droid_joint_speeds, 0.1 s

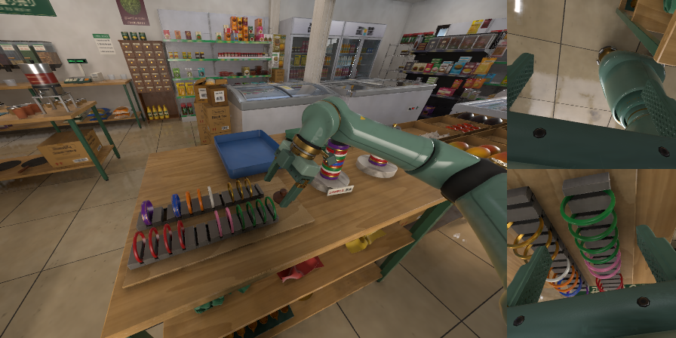R joints 97 57 -67 109 -110 100 109, 526 -204 120, 10 42 -90, -99 -2 -12, 87. L joints 169 68 -129 109 164 -130 84, 433 378 230, -1 0 -100, 0 -100 0, 110. Torso joints 189. Base. Head -20 34. Camera 220 -30 419, 78 -28 -56, -34 -94 0

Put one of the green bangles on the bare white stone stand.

[-0.02, 0.01, -0.01, 0.03, 0.00, -0.03, 0.02, 0.21, 0.00, 0.00, 0.00, 0.00, 0.00, 0.00, -0.01, 0.00, 0.000, 0.000, 0.000, 0.00, 0.00, 0.00]
